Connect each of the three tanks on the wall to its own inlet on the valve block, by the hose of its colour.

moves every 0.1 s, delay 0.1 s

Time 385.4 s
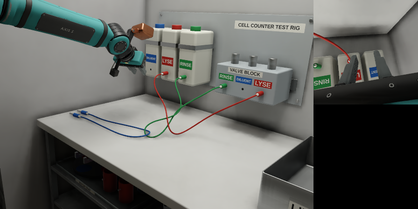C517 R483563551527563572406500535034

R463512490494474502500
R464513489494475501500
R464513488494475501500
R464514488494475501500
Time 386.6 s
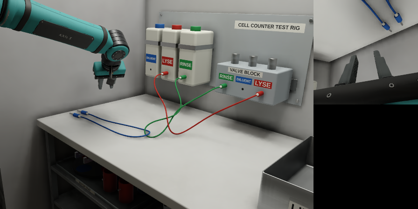C517 R450576542473577558410501457034

R467513486494475497500
R467513486494475496500
R468514486495476496500
R468517487495477496500
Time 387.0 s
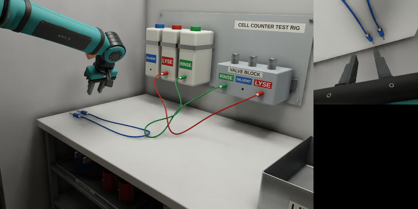C517 R440581538462582544425501434034

R471520490496480497500
R475524494497484498500
R480525498498489499500
R486522500
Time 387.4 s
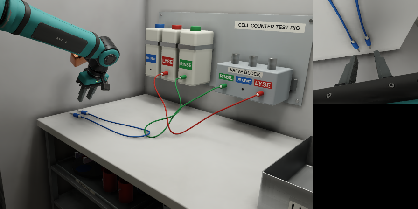C517 R431588535457585532441500419034

R491516502
R495509501
hold
hold
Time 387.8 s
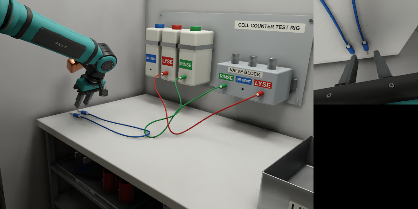C517 R428593536456585529444500417034

hold
R493509504501501500500
R487518508
R483526510
R484527510501501500500
